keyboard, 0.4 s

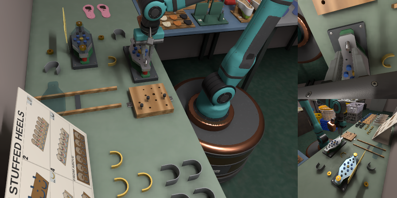R 35 626 851, -1 100 7, -97 1 -26, 20. Camera 1512, 5 72 69, 100 -7 0

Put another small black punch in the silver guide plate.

> d7 s88 k2
